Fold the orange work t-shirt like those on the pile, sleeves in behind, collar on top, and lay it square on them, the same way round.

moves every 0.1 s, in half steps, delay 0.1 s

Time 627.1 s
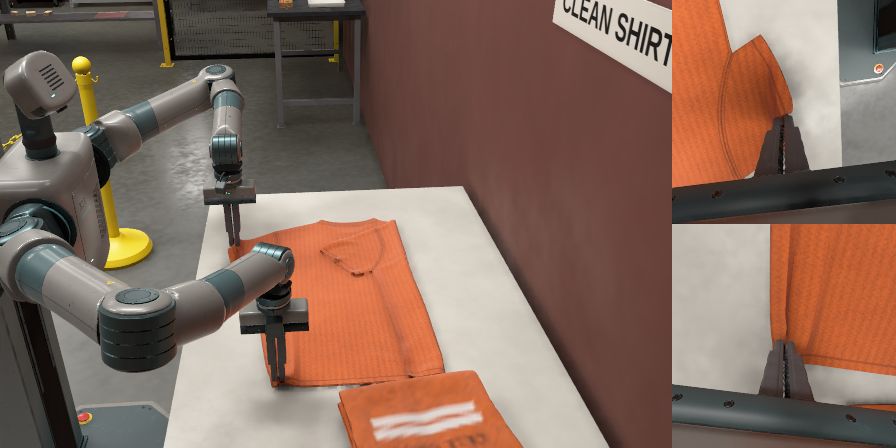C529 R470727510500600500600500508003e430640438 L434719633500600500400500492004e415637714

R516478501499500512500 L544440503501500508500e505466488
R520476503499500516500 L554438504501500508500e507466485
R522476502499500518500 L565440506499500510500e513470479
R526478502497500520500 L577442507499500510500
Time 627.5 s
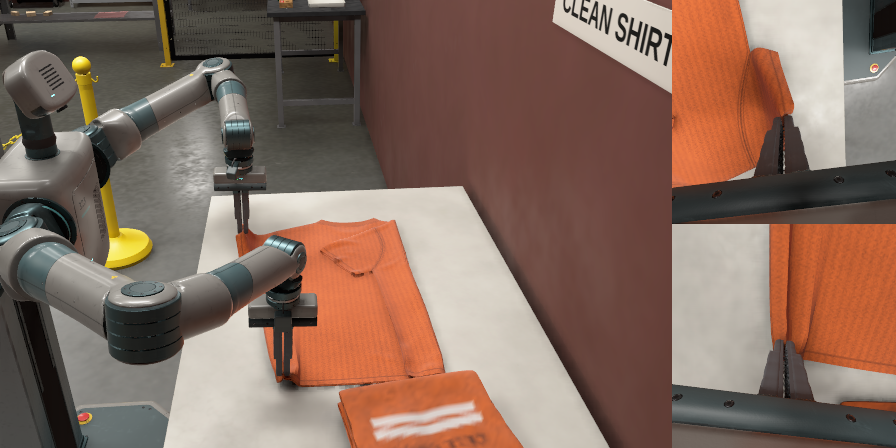C529 R473723510493600500599507508003e433638441 L441710633496600500400496492004e416632712

R530478504497500520500 L585446508499500510500
R532480504497498520500 L595450507501500510500
R536482503497500520500 L603456509501500510500
R538484503498500522500 L609466508501500510500
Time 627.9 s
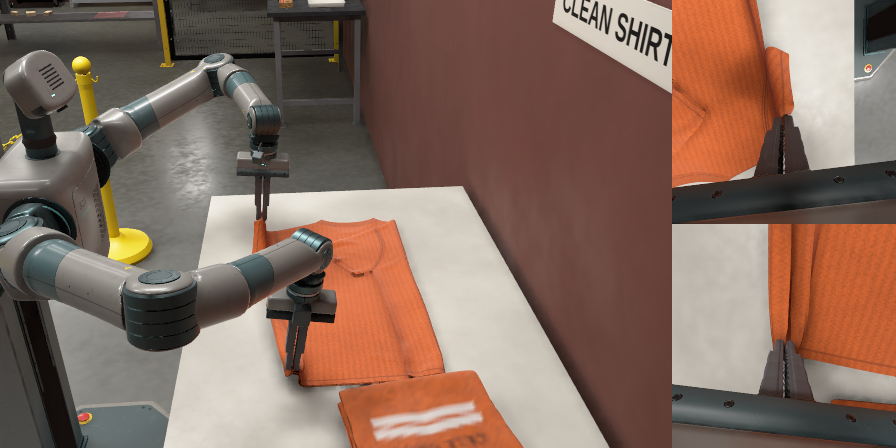C529 R479720510482598498598518508003e439637447 L455701634490599499401490492004e420629707

R540486503498500522500 L613474510499500510500
R540490505498500522500 L615484510499500510500e556506438
R540492505498500522500 L617494510499500510500e559508430
R540496505498500522500 L615506510501500510500e561512424
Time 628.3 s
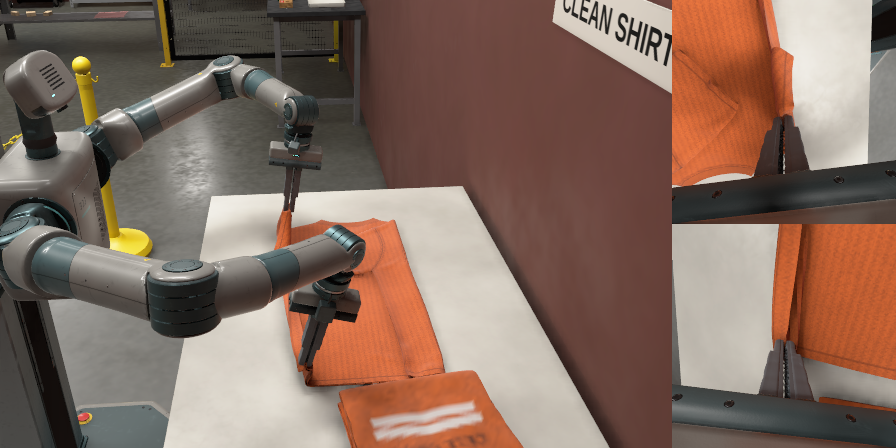C529 R484718511471596498595529508003e444638454 L471697636484599498402484492004e426629701

R538500503498500522500 L611514510501500510500
R536502503497498520500 L605524509501500510500
R534504504499498520500 L597532509501500510500
R530508502497500520500 L589538508501500508500
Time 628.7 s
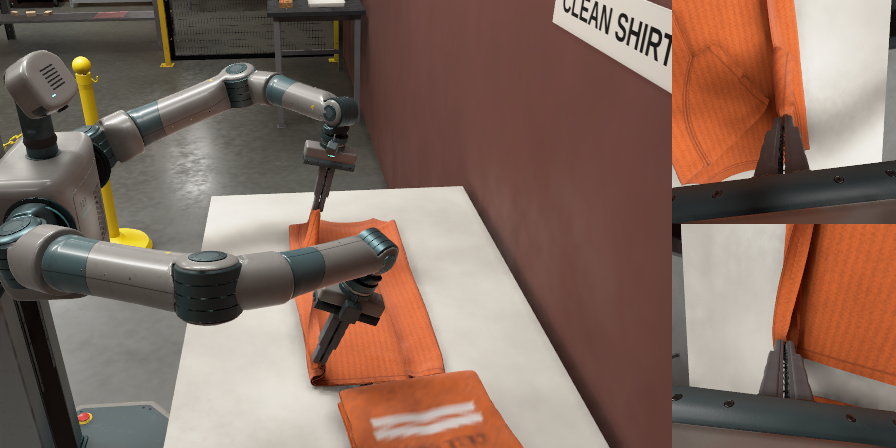C529 R492718512458591496590542507003e452642467 L492700637476597498403476492004e438633686

R526510502497500520500 L579544509501500508500
R522512500497500518500 L569550507501500508500
R520512503497500518500 L559554506501500508500
R516514503497500518500 L548556505501500508500
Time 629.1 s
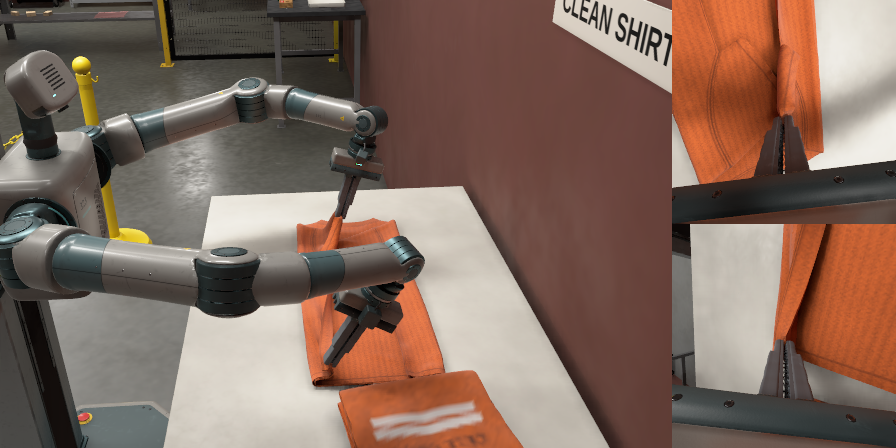C529 R497720512448585496585552507003e457647478 L505706639470595497405470492004e446640672

R512514503499500516500 L538554503502500506500
R508514501499500514500 L528552504502500506500
R504512500499500514500 L520550503502500506500
R500514500497498514500e517530575 L514546503500500506500
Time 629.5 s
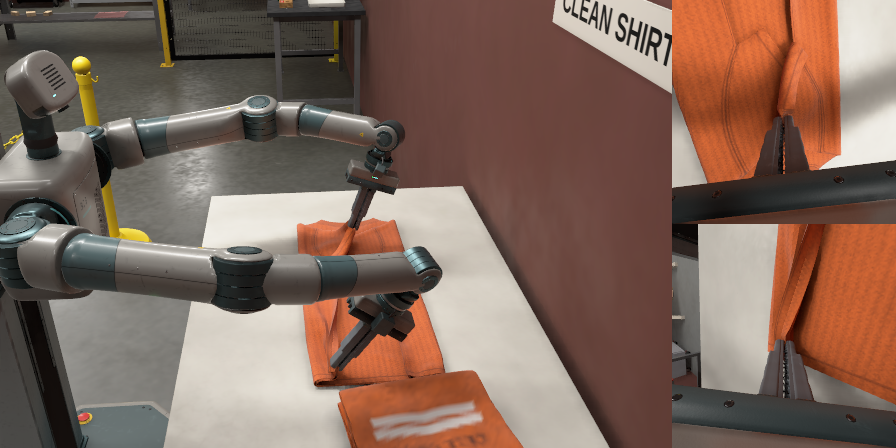C529 R499723512440580496580560506003e460653488 L511715639466594497406466492004e451648660

R500512502499498512500e518524579 L508544501500500506500
R498510502499498510500 L504540502
R498506502499500508500e513514573 L498534502500500504500
R496504500e510512559 L494522500
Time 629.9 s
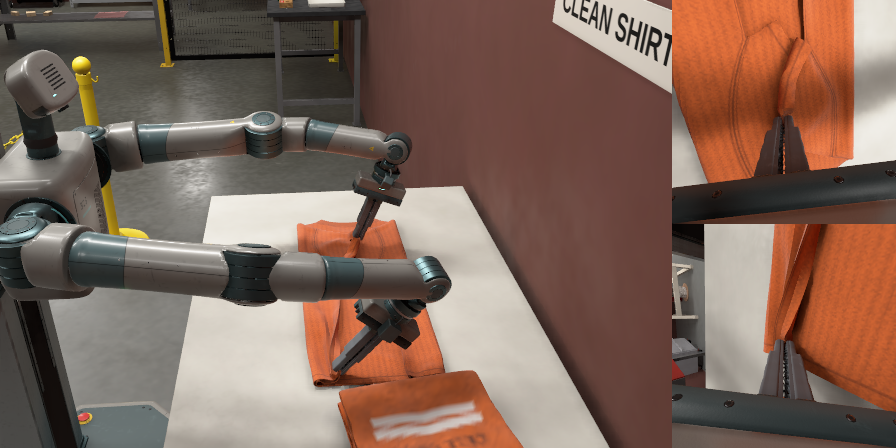C529 R500725512435576495575565506003e462655497 L514722639463593497407463492004e453654650

hold
hold
hold
hold
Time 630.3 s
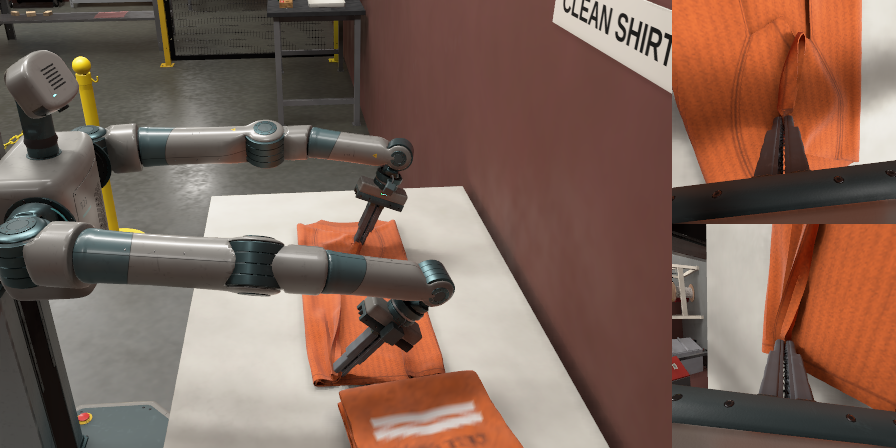C529 R500725512433574494574567506003e463654501 L514724640462593497408462492004e454656647

hold
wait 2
R492498501
R490498501
hold
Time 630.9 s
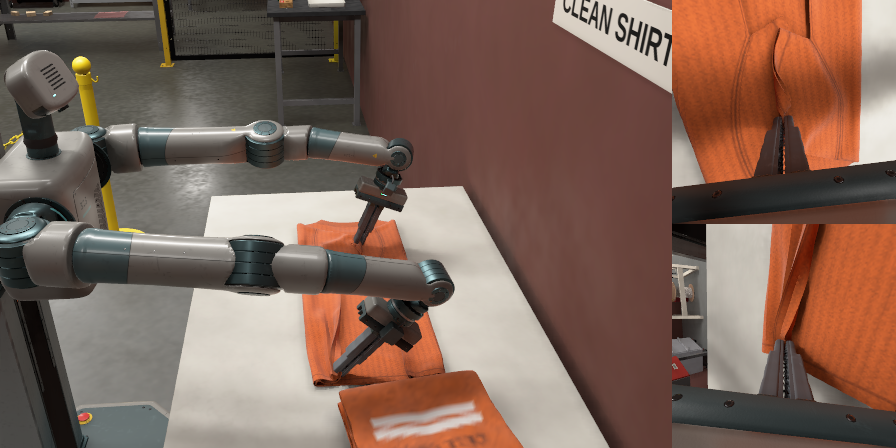C529 R500726512433574494574567506003e463654500 L514725639462593497408462492004e454656647

hold
hold
hold
R494498500500500500513 L492498501500500500512
hold
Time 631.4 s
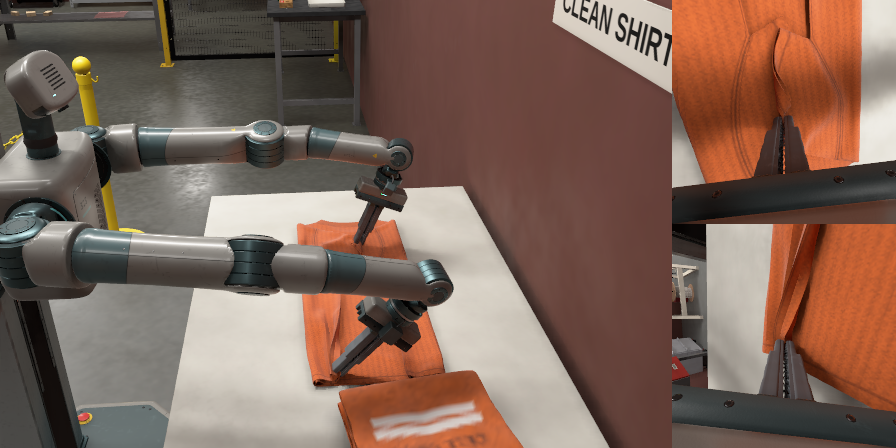C529 R500725512433574494574567506003e463653500 L514725640462593497408462492004e454656647

hold
hold
hold
hold
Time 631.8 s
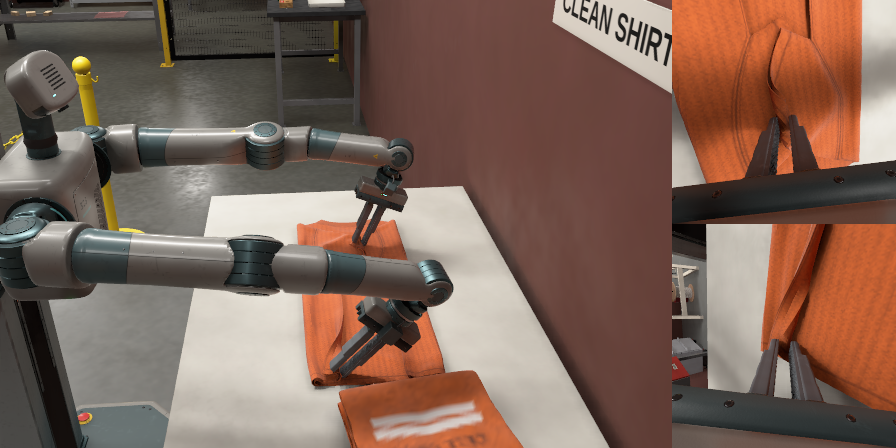C529 R499726512433574494574567506016e463653500 L514725640462593497408462492016e454656645

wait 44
R496498500500500498500 L490498501500500498503
R498498498501500492500 L492498501500500494500
R498496500501500486503 L494498502501500490500
R500496500503500482500 L496498500501500486500
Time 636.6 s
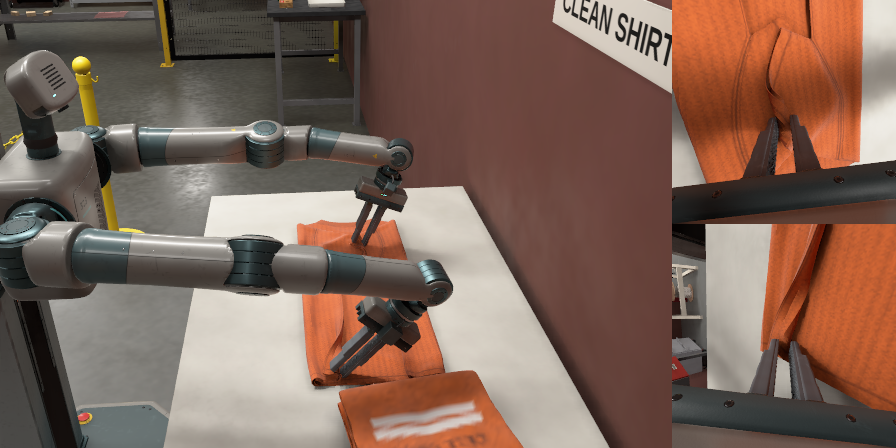C529 R500726512434575494575566506016e463653499 L514725640463593497407463492019e454655648

R500496502503500480500 L500498500501500484500
R502498500502500478500 L504498500501500484500
R504498502502500476500 L508500499499500484505
R504498502502500474500 L510500499501500482500
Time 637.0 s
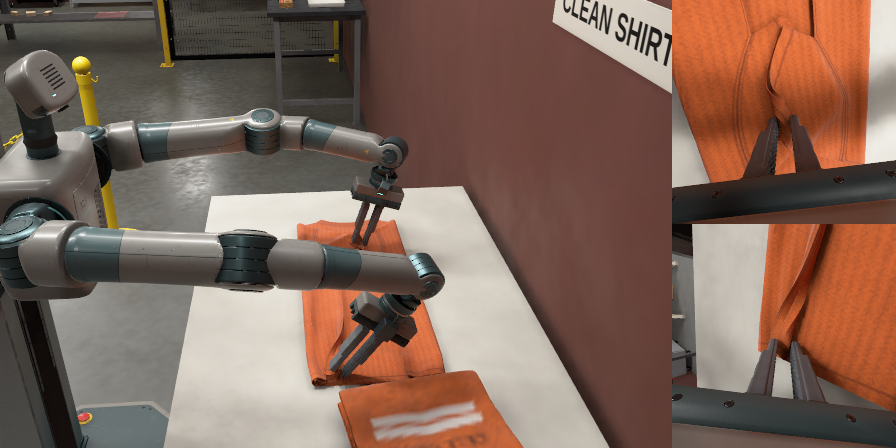C529 R500726512443582495582557507019e460643488 L515725640471596498405471492019e451651662

R504498502502500474504 L512498499501500482500
R504498502504500472500e480476445 L512498501501500482500
R506498502504500472500 L514500501501500480500
R508498501504502472500 L518502503501500480500
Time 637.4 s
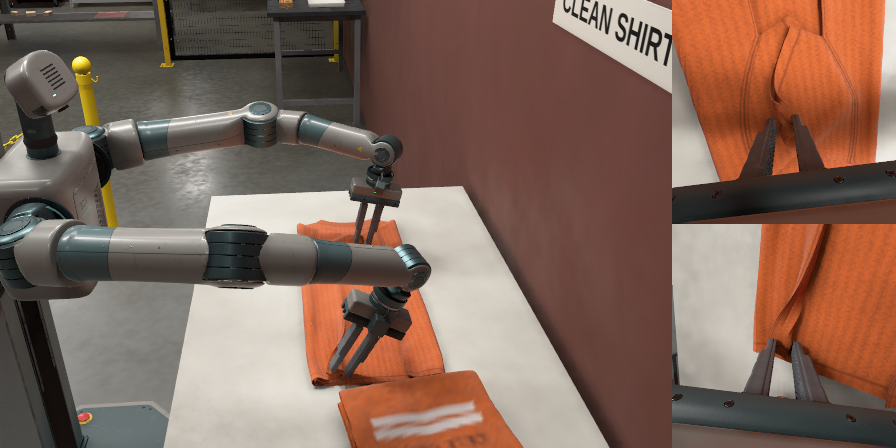C529 R501726512456590496589544508023e456637479 L517725640481598499402481492024e449649668

R510498501504502472500 L522500500501500480503
R512500503502500470500 L526500502501500480500
R514500503502500470500 L532498502501500480500
R516500503502500470500 L536498503501500480500
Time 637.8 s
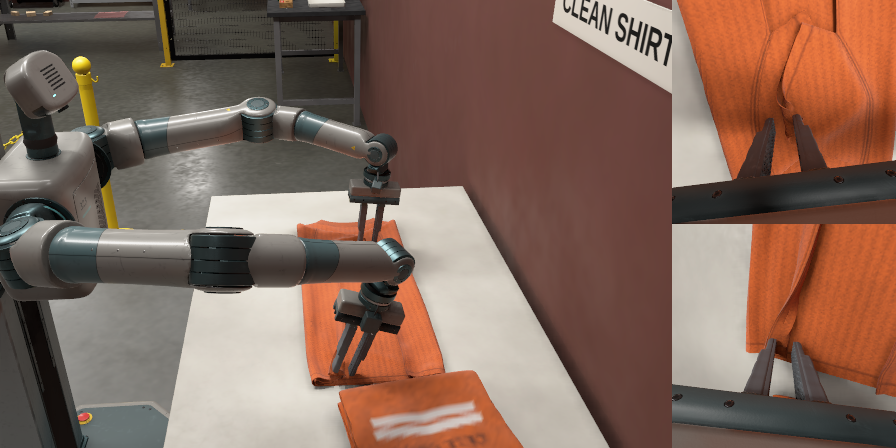C529 R503726513471596498595529508023e453633472 L521726640491600500401491492027e447648671

R518498503504500470500 L544498505501500480500
R522500500504500470500 L555498506501500482500
R532498502504500472500 L559496506501500484500
R550500503502500476500 L554494504501500488500
